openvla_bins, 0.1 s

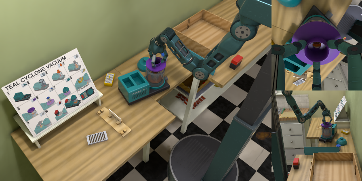R 122 -175 1517, 0 65 76, 62 59 -51, 52, tips 0 -34 152, 30 17 152, -29 17 152. Base. Camera 2096, 0 -66 -75

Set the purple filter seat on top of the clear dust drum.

128 128 128 128 128 128 64 128 128 128 128 128 128 128 128 128 128 128 128
